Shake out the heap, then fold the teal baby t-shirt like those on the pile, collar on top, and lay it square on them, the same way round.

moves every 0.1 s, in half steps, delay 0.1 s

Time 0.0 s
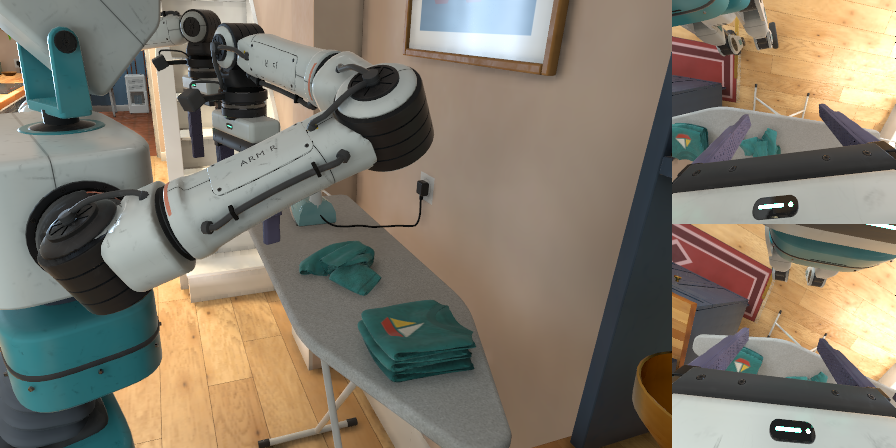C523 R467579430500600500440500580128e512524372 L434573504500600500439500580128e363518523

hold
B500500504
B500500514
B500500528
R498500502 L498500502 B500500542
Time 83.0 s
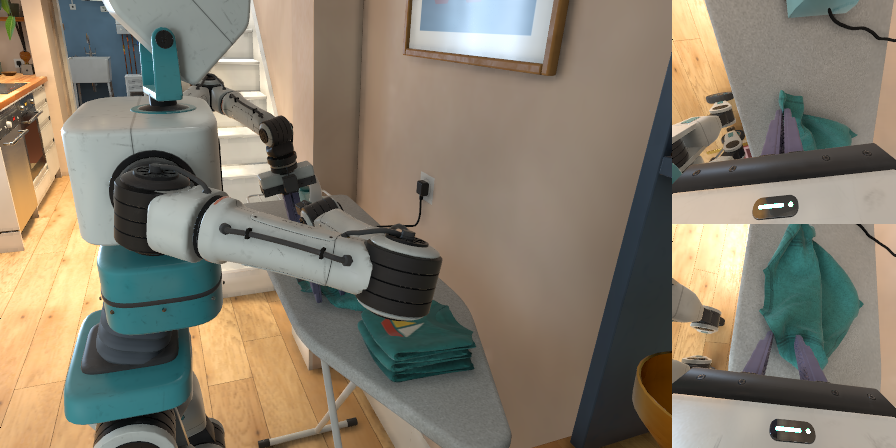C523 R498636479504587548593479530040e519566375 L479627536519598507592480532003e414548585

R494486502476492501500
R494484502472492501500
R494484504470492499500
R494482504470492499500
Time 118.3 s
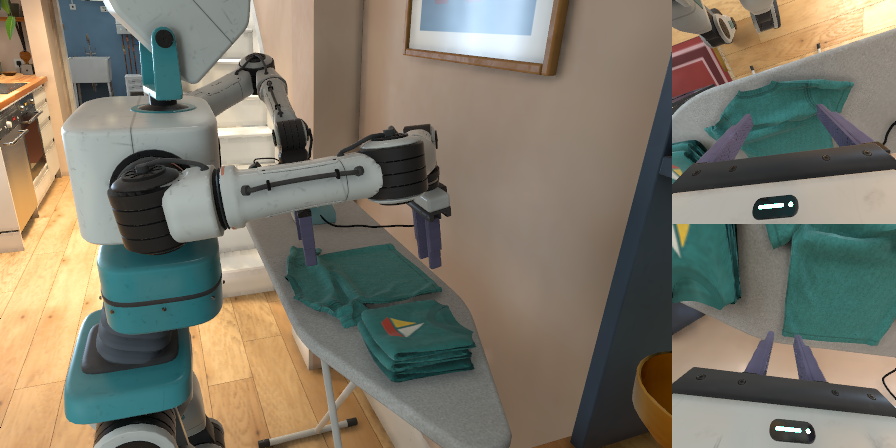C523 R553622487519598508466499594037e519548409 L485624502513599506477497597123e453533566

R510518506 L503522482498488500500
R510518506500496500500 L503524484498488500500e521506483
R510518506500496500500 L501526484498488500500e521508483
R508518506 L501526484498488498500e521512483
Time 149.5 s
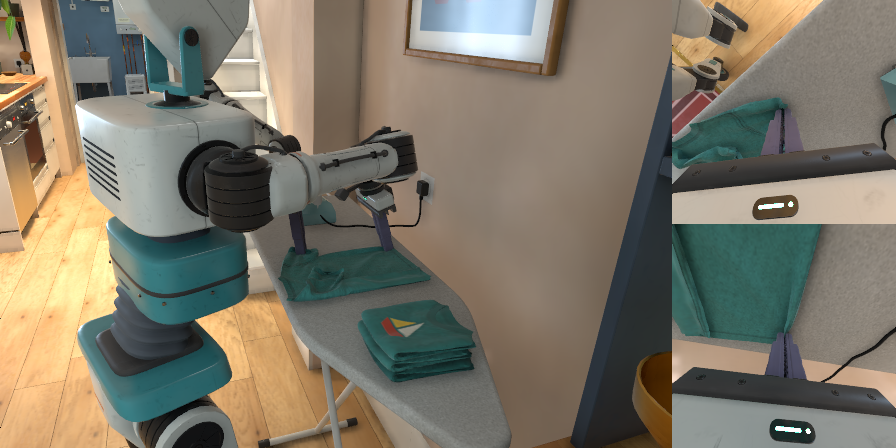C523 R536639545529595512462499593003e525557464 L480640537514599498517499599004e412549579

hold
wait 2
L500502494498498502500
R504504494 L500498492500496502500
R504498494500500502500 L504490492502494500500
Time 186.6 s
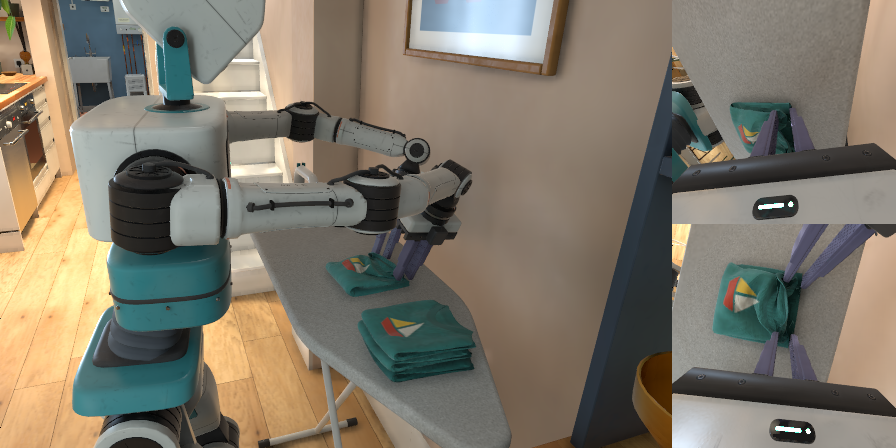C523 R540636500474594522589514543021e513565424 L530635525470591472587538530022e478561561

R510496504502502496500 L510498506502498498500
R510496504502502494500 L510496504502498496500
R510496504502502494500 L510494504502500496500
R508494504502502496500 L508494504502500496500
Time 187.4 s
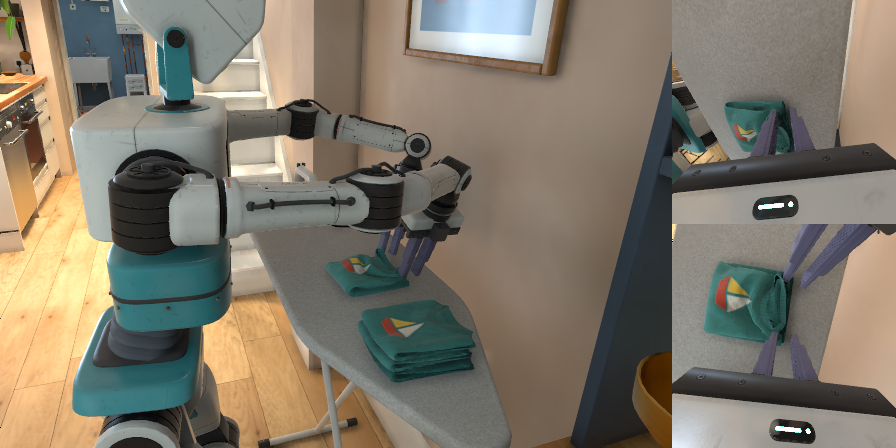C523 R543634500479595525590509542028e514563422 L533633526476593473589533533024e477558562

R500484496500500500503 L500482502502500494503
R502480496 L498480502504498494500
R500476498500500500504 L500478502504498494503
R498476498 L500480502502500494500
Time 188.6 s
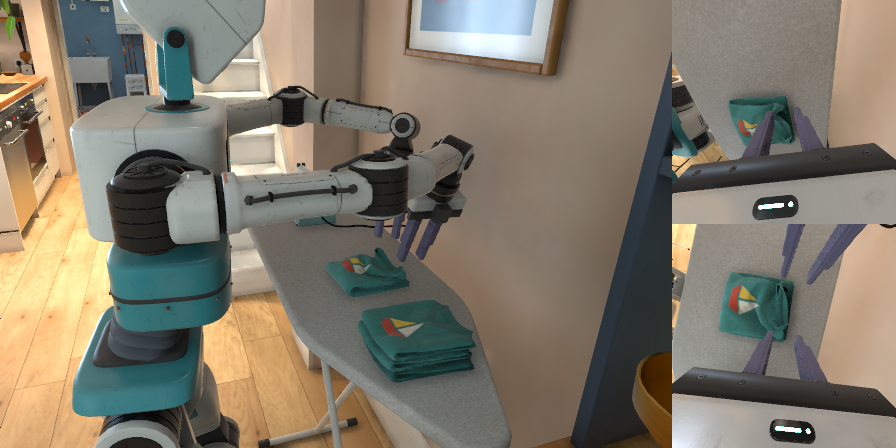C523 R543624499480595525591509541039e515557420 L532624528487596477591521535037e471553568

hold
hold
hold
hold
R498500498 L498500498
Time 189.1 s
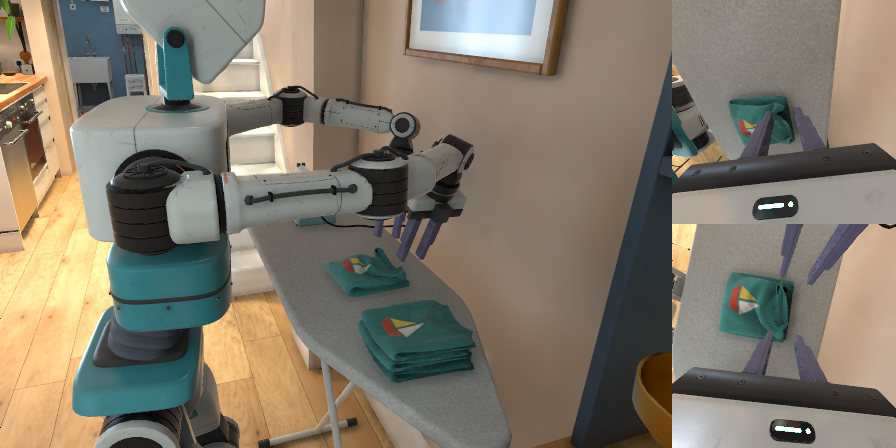C523 R543624499480595525591509542039e515557420 L532624528487597478591521535040e471553568

R494500496 L494500496 B503500502
R490500492 L490500494 B506500504
R486502492500502500500 L486502492e492490506 B509500506
R482502489 L484502489500502500500e492492506 B511500507
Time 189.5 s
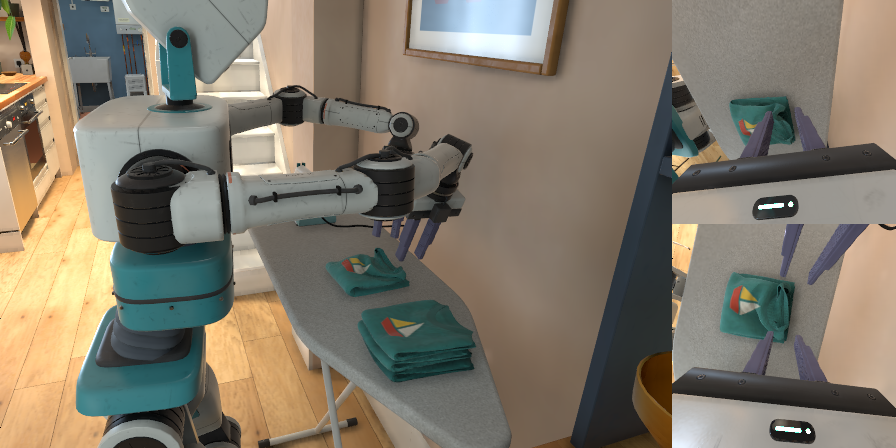C523 R542624500480595525590509542039e519557418 L531624528487597477591521536040e470552570

R479500485500502500500 L482500487 B513500508
R479500483 L479500485500502500500 B514500509
R479500483500504500500 L481500485500504500500 B514500509
R479498483 L483500483 B513500509
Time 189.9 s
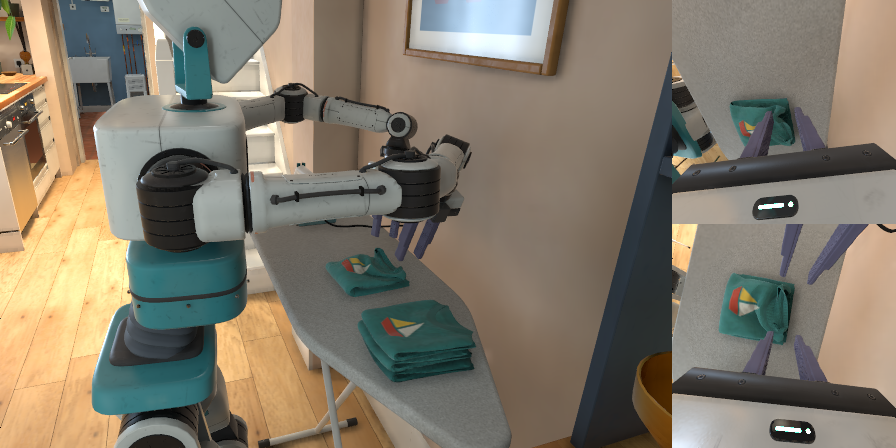C523 R542624501480595525590508543039e528556415 L531624529487597478591520537040e471552574

R481498483500502502500 L485500482500504500500 B512500508
R485500484500502502500 L489500484 B510500506
R492500486500504500500 L494500486500502502500 B507500504
R498500488 L498498490500502502500 B504500503
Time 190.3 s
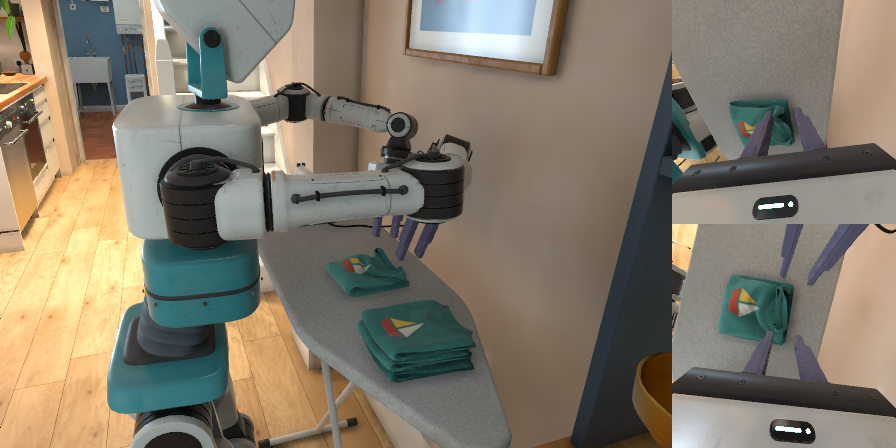C523 R543624501480595525590508542039e534555412 L531624528487597478591521537040e473552576

R500500492 L502498492500502500500
R500500494 L504500494
R502500494500502502500 L504500496500502500500
R502500496 L502500498
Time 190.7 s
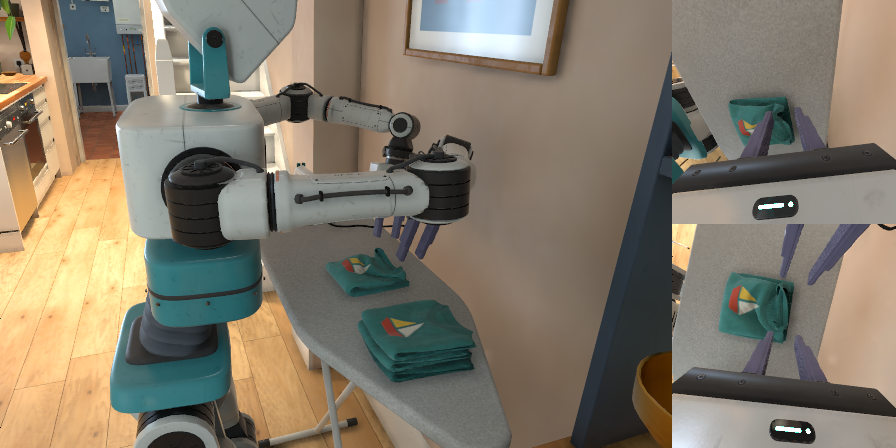C523 R543624499479595525591509541039e535555411 L532624528487597478591521536040e474552576

R500500500500500500500
hold
R500500500
hold
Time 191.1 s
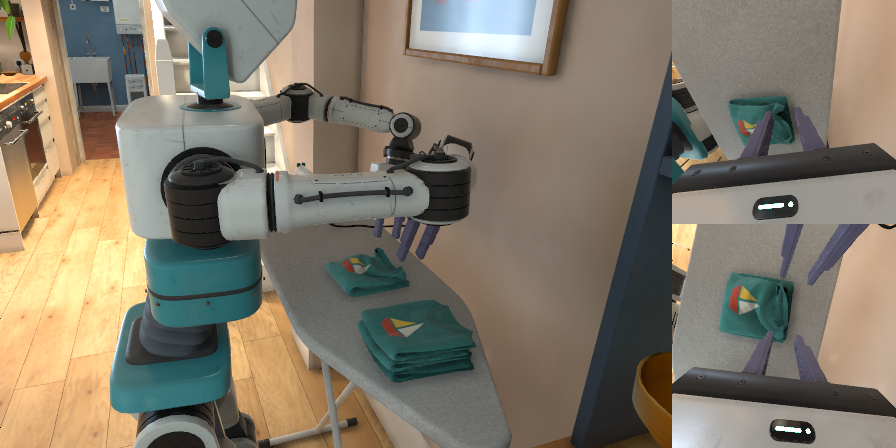C523 R543624499480595525591508542039e535555411 L532624528487597478591521535040e474552576

hold
hold
R498504500498500502500 L492500496
R496508500494498502500 L484500491498500500500
R494514500488498504500 L475500483496500500500
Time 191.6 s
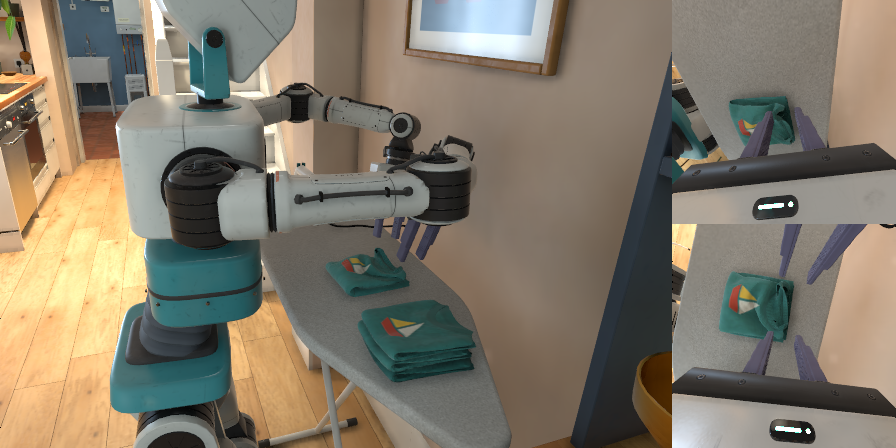C523 R543625499479595524590510542039e535555412 L531624527486597478591521535040e473552576

R494518500486498506500 L467502479494500500500
R494522500486496506500 L465502477494500500500
R494524500486496504500 L465502475
R494522500488498504500 L465504475
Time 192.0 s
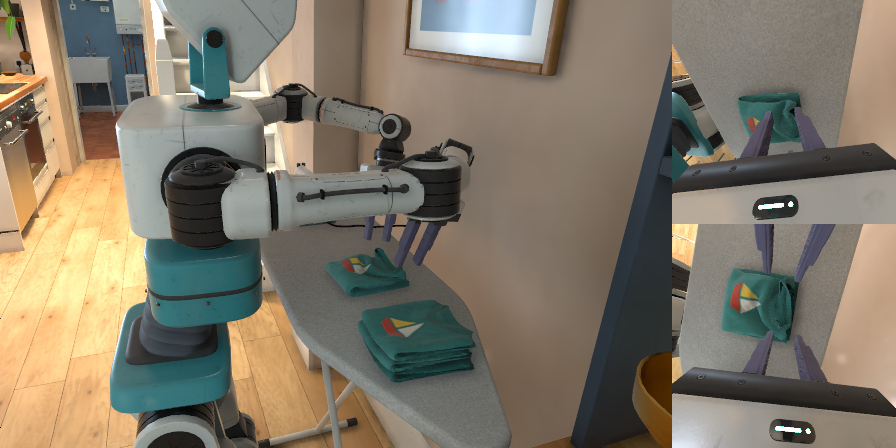C523 R542629499474596514589518542039e533558421 L524624522487596474591522535040e469553579

R494520500492498504500 L465506475
R498518500 L467508475
R500518500498500500500 L471512477e490498506
R500518500 L475514481e496498502
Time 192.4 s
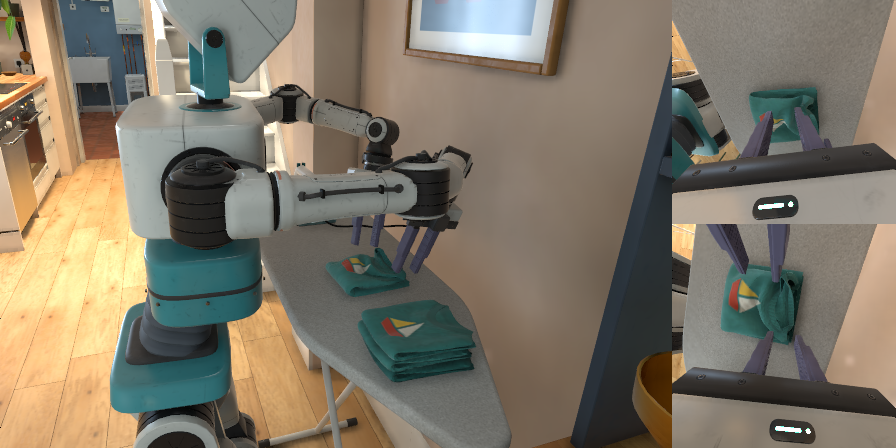C523 R541633499471595508588522542039e531560425 L517626517487596474591522535040e467553581

R498518500 L482514487
R500518500 L490518492
R500514500 L496522496
R500510500 L498520498
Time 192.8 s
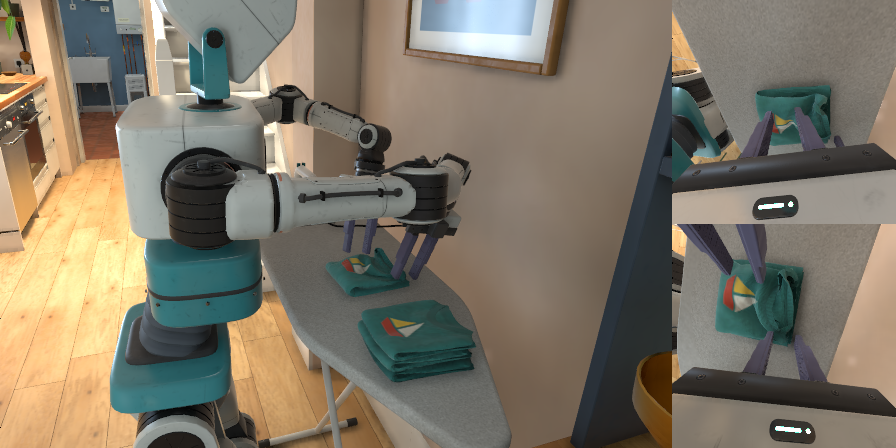C523 R540637499471596508588523542039e531562425 L513630514487596474591522535040e467554581

R500506500 L498516498
R500504500 L502512500
L506508502
L510504506
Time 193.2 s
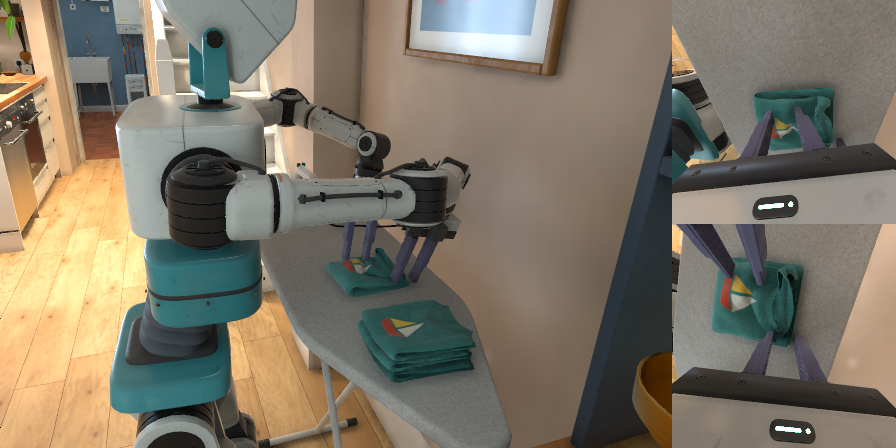C523 R540638499472596508588522542039e531562425 L513633514486596474591522535040e467556580

L514502508
L518502507
L520502509
L520502511
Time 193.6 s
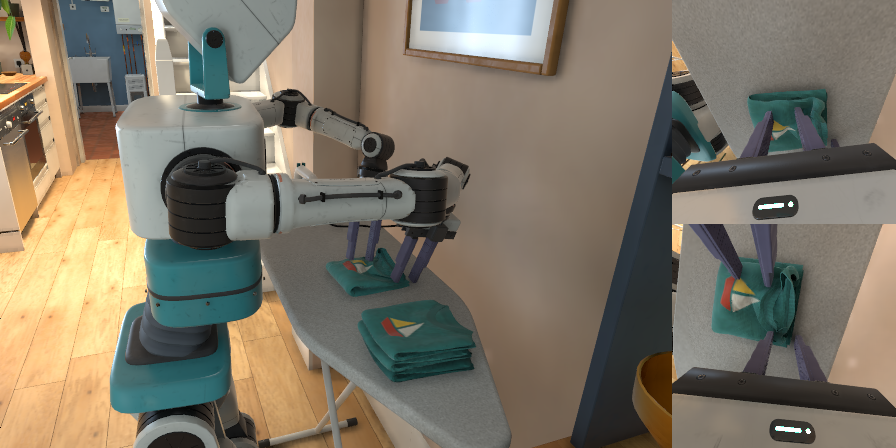C523 R540638499472596508588522542039e531562425 L517634516486596474591522535040e469556580

L520502511
L520502511
L518502511
L516502511
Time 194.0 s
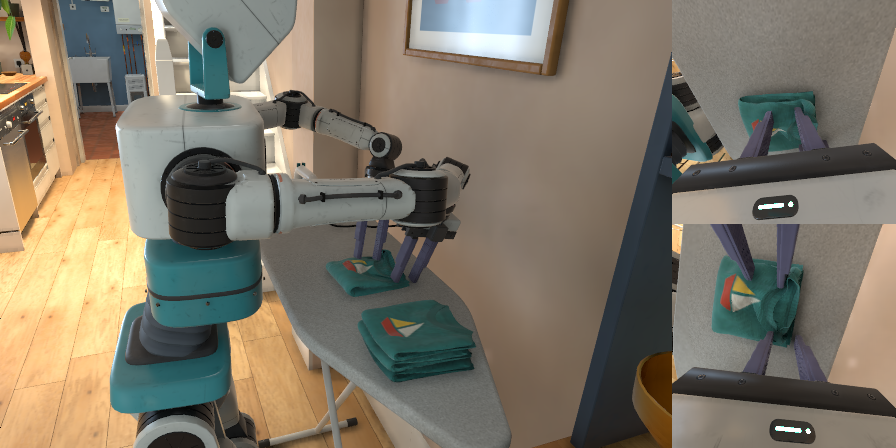C523 R540638499472596508588522542039e531562425 L521634518486596474591522535040e470557579

L516502511
L518502511
L520502513e508498494
L520502513e506496496
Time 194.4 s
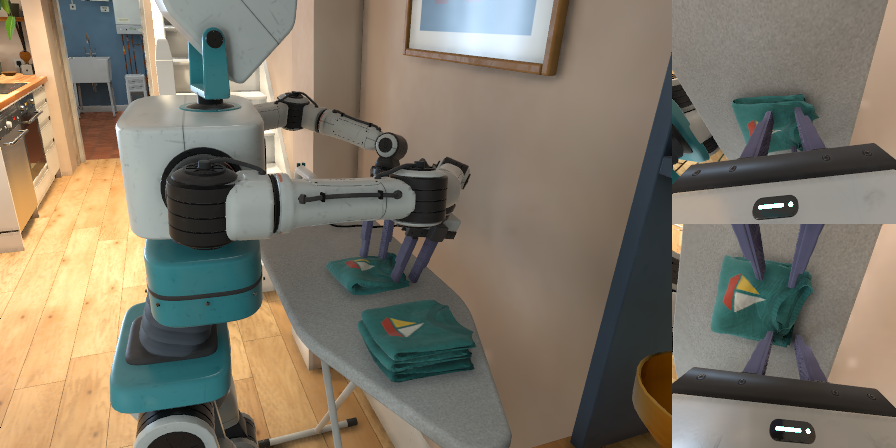C523 R540638499472596508588522542039e531562425 L525634521486596474591522534040e472557577

L518502513e506498496
L514504512e506502496
L512504510e504498496
L510502508e504500498
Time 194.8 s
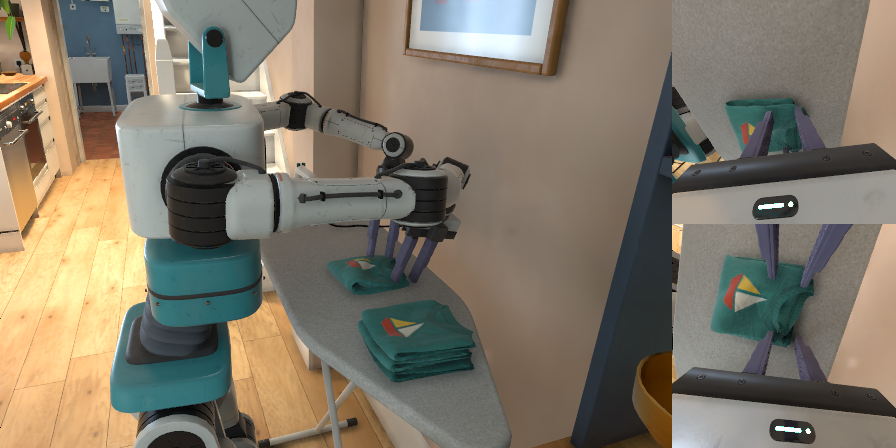C523 R540638499472596508588522542039e531562425 L529635523486596474591522534040e473557576

L508498506
hold
hold
hold
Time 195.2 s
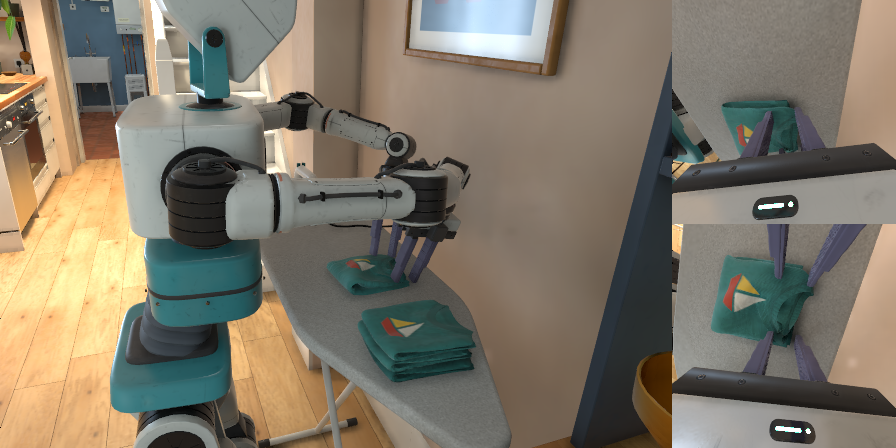C523 R540638499472596508588522542039e531562425 L530635524486596474591522535040e474557576

hold
R500494500500500498500 L500498500500500498500
R500488498 L500494500
R500480498502502496503 L500488500500500496500
R498476500504502496500 L500484500502500496500
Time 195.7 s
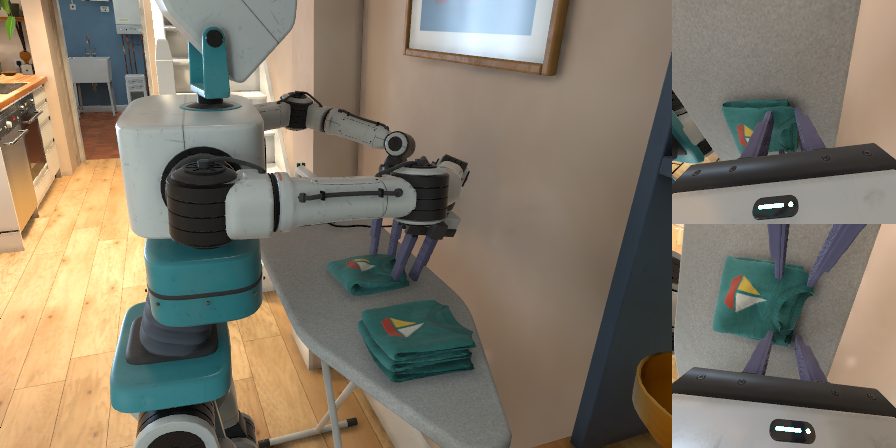C523 R540636499474596509588521542039e532560424 L530634524488596474592521534040e473557577

R498478500504502494500 L500486500502500494500
R498484498502502494504 L500492500502500494504
R496492498502502494500 L498496498502500494500
R494500498502502494500 L496500496502500494506
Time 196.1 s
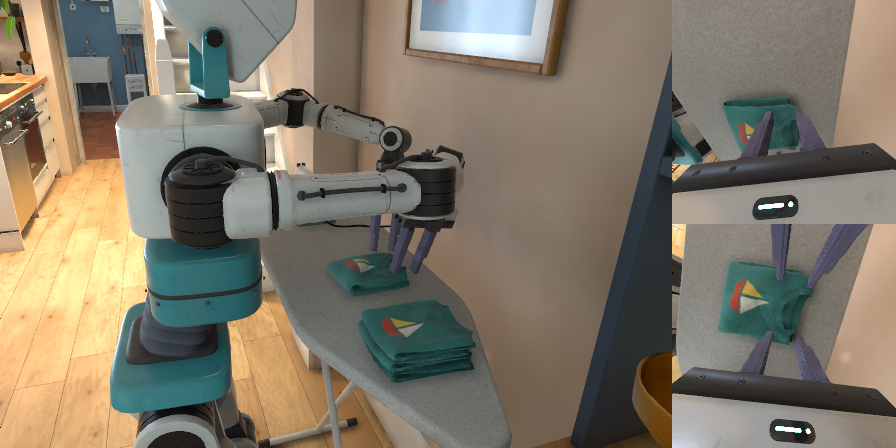C523 R540632499479597511590515541043e533557420 L530631524493597476593515535041e471555578

R490502496502502494500 L492502496504500494500
R486500496504504492504 L488504496504500492500
R486500494504504492500 L486504494504500492500
R484502495504504492500 L484504495504500492504
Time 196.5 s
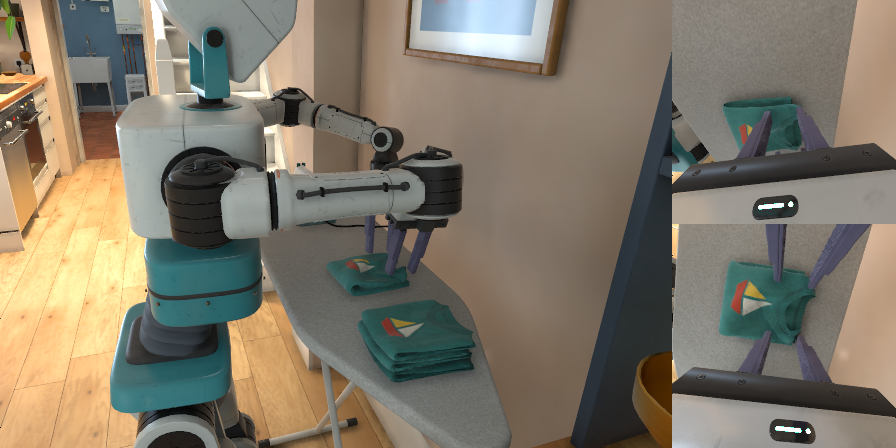C523 R537633498485598514592508538047e534555416 L527632523499598479593509535050e468555580

R484502497504504492500 L484504495504500492500
R484500497502502494504 L486502494502500494500
R490500496502502496500 L490502496502500496500
R494502498 L494502498
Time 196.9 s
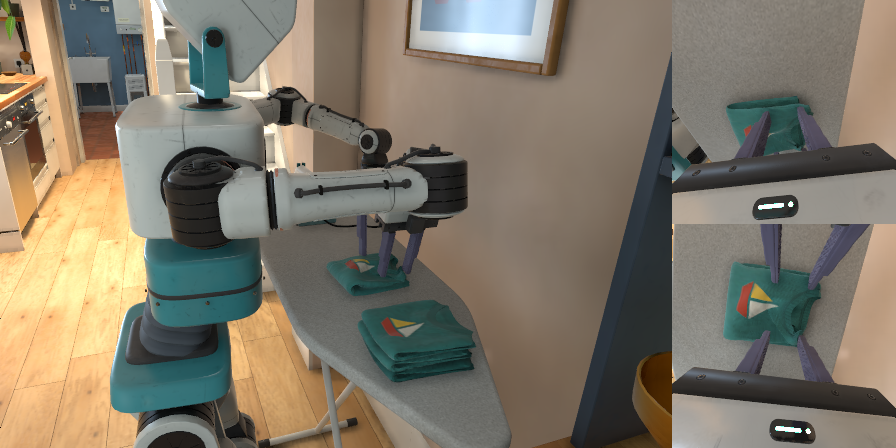C523 R534633497490598516593503537051e535554412 L524633522503598481593504535050e465555582

L498502498500500498500
hold
L498500500
hold
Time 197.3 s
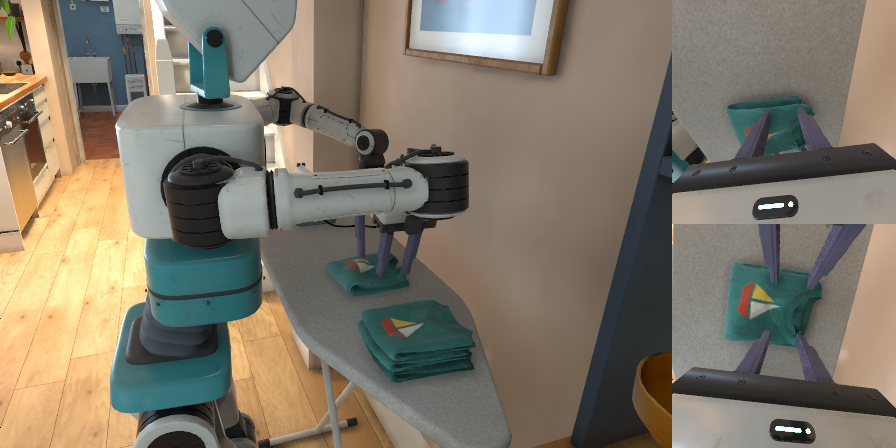C523 R534633497490598517593503537051e535554412 L524633522504598481593503535050e464555582

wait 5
R500504500 L500504500
R500508500 L500508500
R500510500 L500510500
R500510500 L500510500
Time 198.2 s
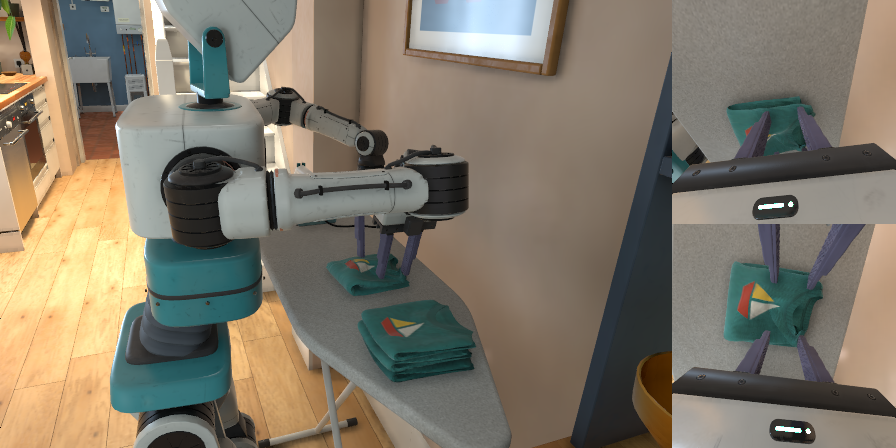C523 R534634497490598517593503537051e535555412 L524634522504598481593503535050e464556582

R500510500 L498510500
R500510500 L498510500500500502500
R500510502 L498510500
R500510502 L500510500e506496496
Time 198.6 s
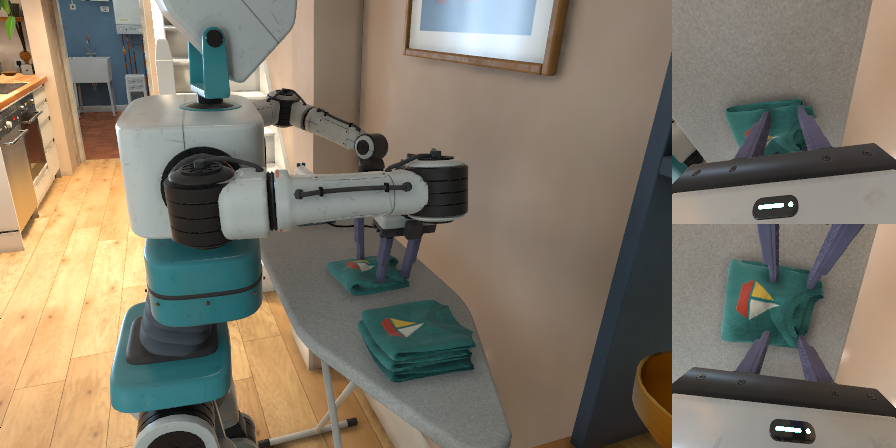C523 R534637497490598517593504537051e535556413 L524636522503598481593504535050e465556582

R498510500 L500510500
R498510500 L498510500
R500512500 L498512500
R500512500 L498512500
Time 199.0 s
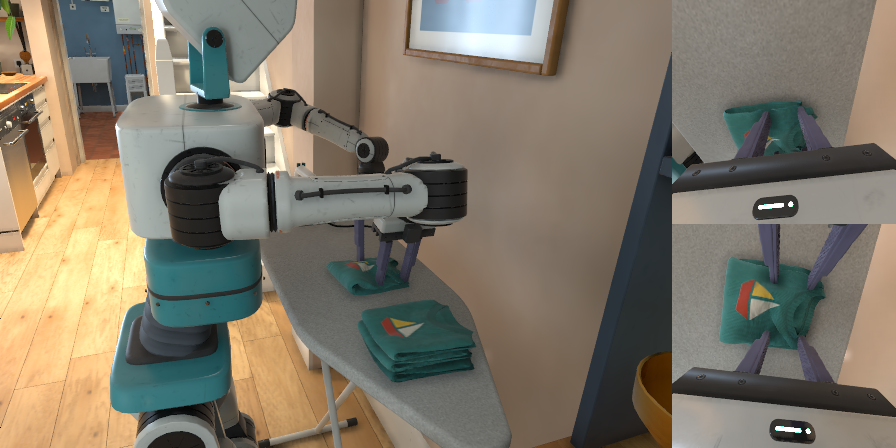C523 R533638498490598517593503537052e535557413 L524638522503598481593504535050e465556582

R500500500 L500500500
hold
hold
hold
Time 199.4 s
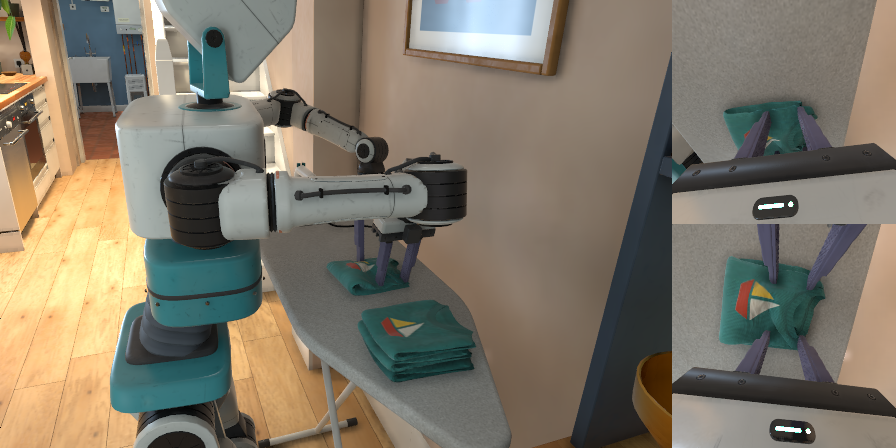C523 R533638498490598517593503537051e535557413 L524638522503598481593504535050e465556582

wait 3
L498504500
R500504500
R500506500 L498506500
hold
hold
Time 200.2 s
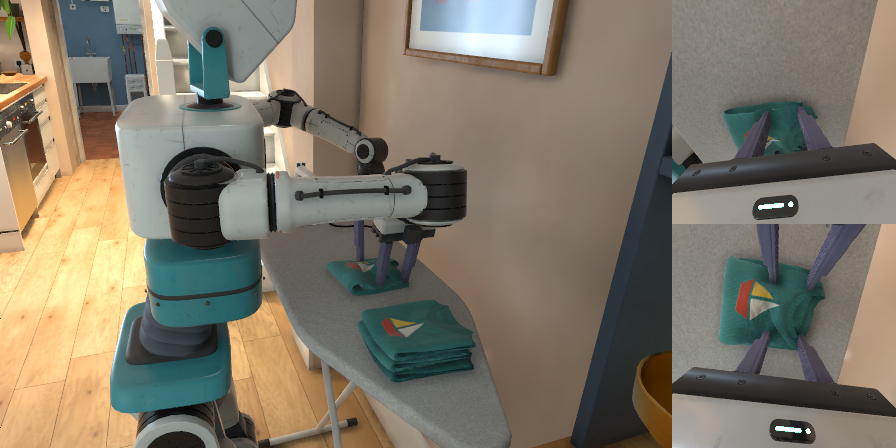C523 R533638498490598517593503537051e535557413 L524638522504598481593504535050e465556582

R498506500500500500495 L500506500500500500496
hold
L498506500
R500506500
hold
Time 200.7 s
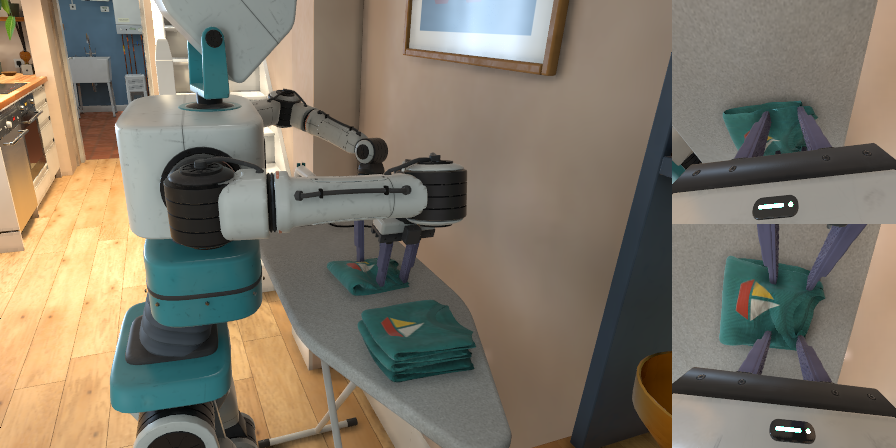C523 R533639498491598517593503537047e535557413 L524638522504598481593503535047e465556582

R498508498 L500506500
R498508500498498500494 L500508500500500502494
hold
R498506498498500502495 L498506500500500500495
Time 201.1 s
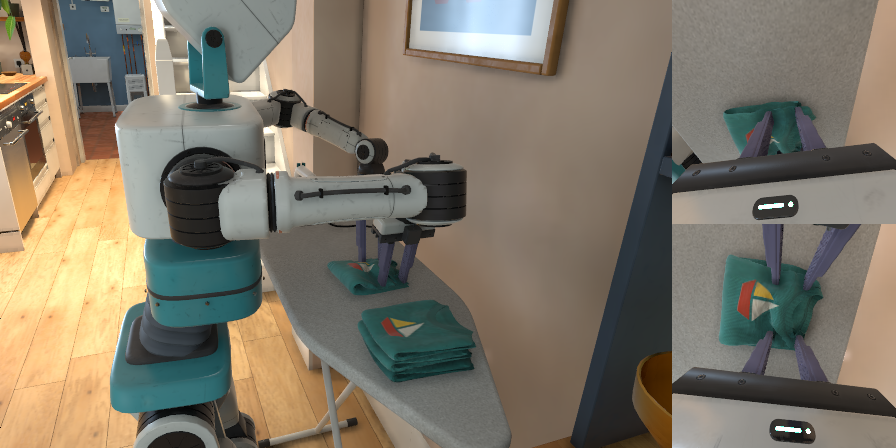C523 R534639498491598517593502537041e535557413 L524638522503598481593504535041e465556582

hold
R498508498500500502494 L500506500500500500494
hold
R496508498498500502494 L500506500500500502494
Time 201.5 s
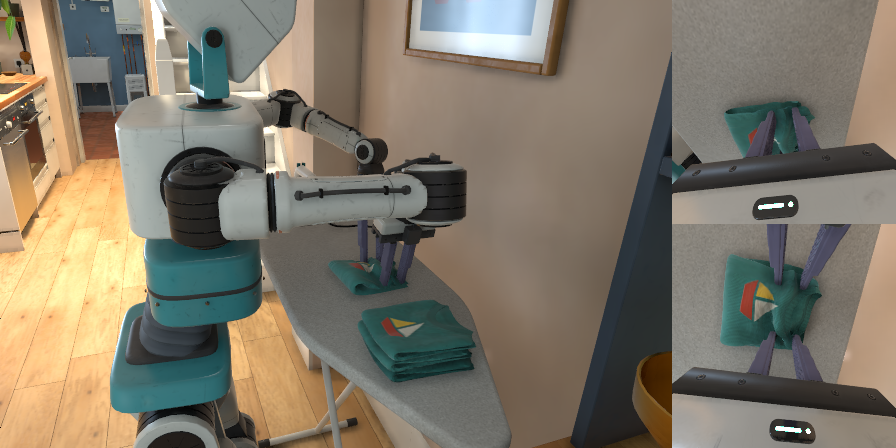C523 R534639498491598517593502537031e535557413 L524638522504598481593503535031e465556582

hold
R498508498498500500494 L500508500500500500495
hold
R496508498500500502494 L498506500500500500494
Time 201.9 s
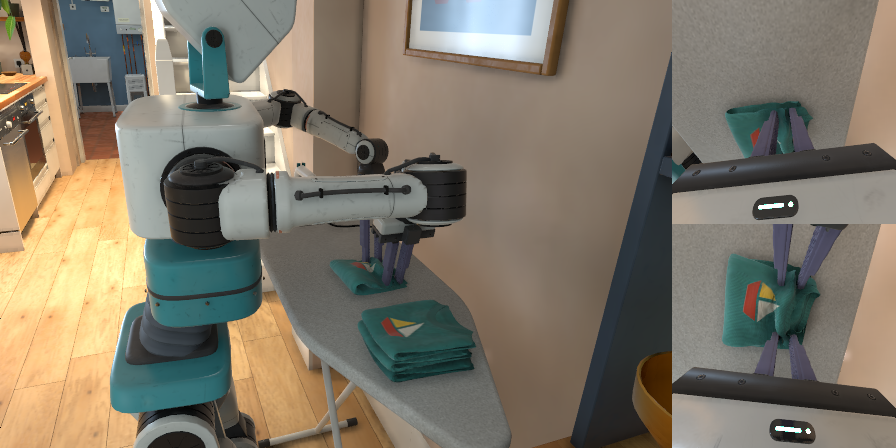C523 R534639498491598517593502537015e535557413 L524638521504598481593503535016e465557582

hold
R498508500498498502495 L500508500500500500494
hold
R498508498498500500495 L500506502500500502496
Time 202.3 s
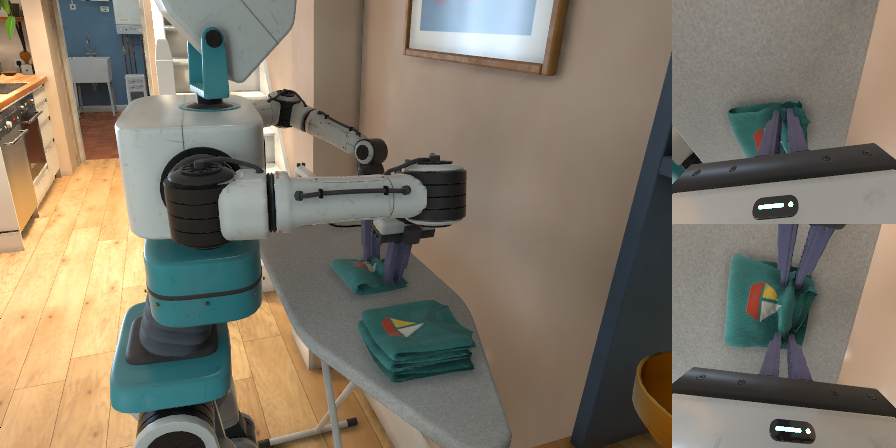C523 R534639498491598517593503537012e535557413 L523638521504598480593503535012e465557582

hold
R498510498
L500508502
R498508498
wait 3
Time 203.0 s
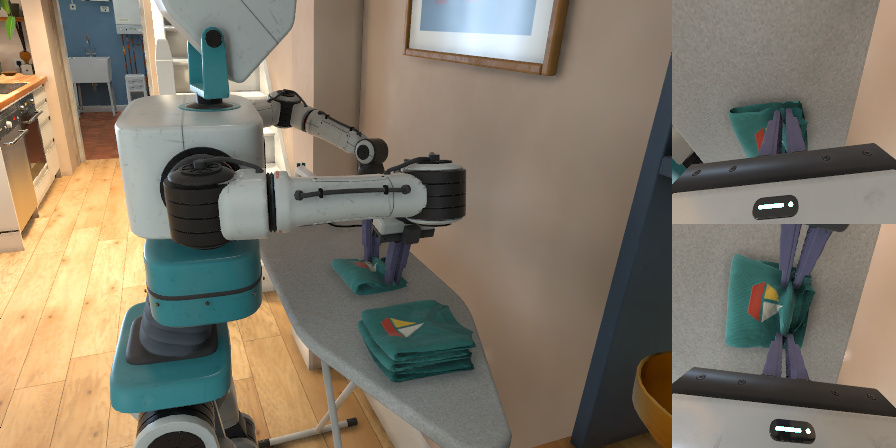C523 R534639498491598517593502537007e535557413 L523638521503598480593504535008e465557582

hold
hold
hold
hold
hold
R498510498
hold
R498508498
hold
hold
hold
hold
hold
hold
hold
R498510498
hold
R498508498
hold
hold
hold
hold
hold
hold
hold
hold
hold
hold
hold
hold
hold
hold
hold
R498510498
hold
R498508498
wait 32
R502500500500500500500 L502502500500500500500
hold
R500504500
hold
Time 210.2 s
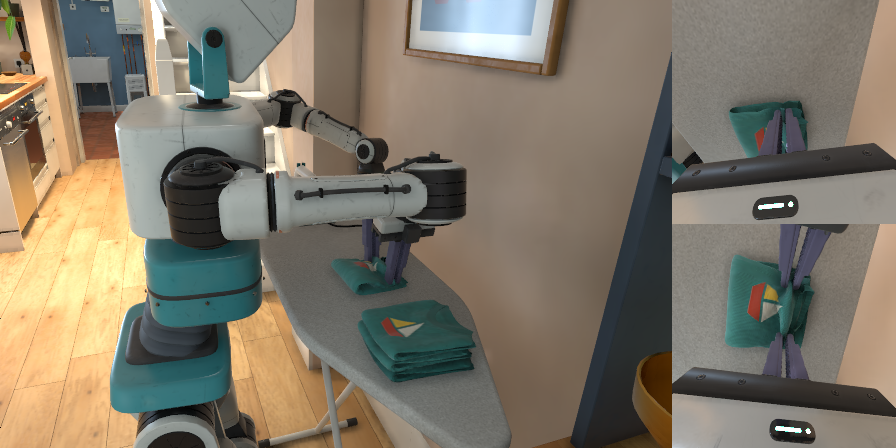C523 R534638498491598517593502537007e535557413 L524638521503598480593504535008e465557582

R500500500 L500500500
hold
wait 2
R500500500 L500500500
hold
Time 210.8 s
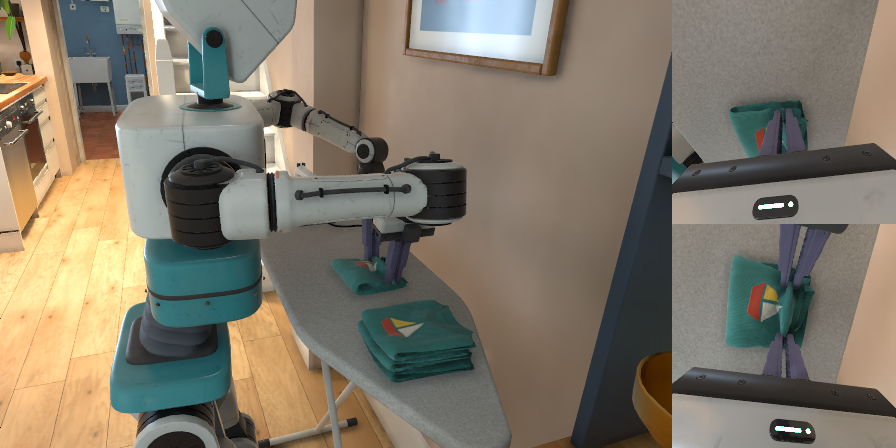C523 R534638498491598517593502537007e535556413 L523638521503598480593504535007e465556582

hold
hold
R500502500500500500506 L500502500500500500505
hold
hold
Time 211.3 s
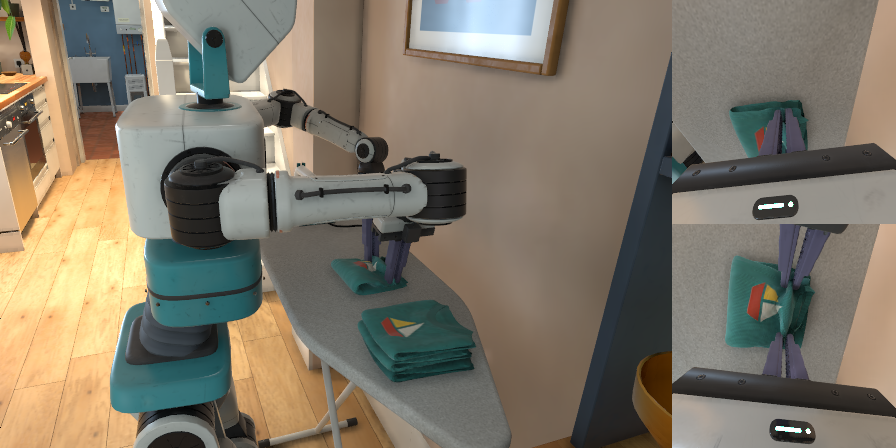C523 R534638498491598517593502537013e535556413 L523638521503598480593504535007e465556582

hold
R502502500500500500506 L502502500500500500505
R502506500 L502506502
R502512500500500502506 L504512504502500500500
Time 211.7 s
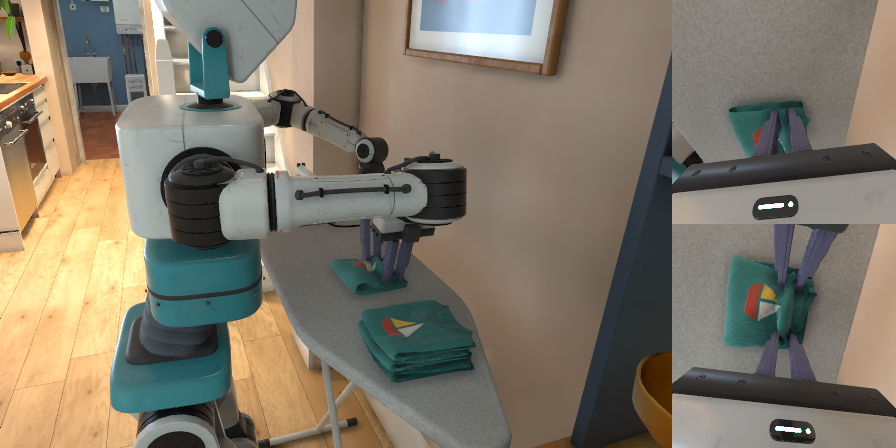C523 R534638498491598517593502537019e535557413 L524638521503598480594504535018e465557582

R504512500 L504512504502498500504
R506508500498500502507 L506508504500498500509
R508508502 L506508504500500500500
R508508504500500500506 L506508504500500500505
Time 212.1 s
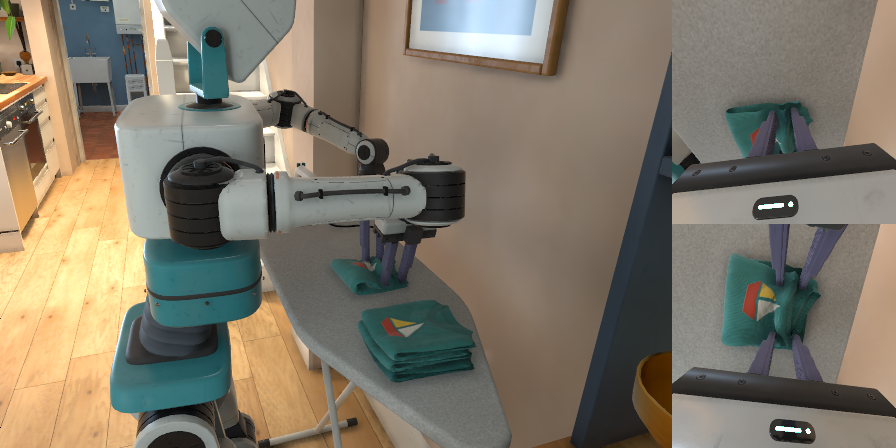C523 R534639498490598516593504537031e534558414 L524639522504598480593504536026e465557582

R510508504500500500500 L508508504
R510508502500500500507 L506508504502500502505
R510508504 L508508504
R508506504498500500506 L506506504500500500504
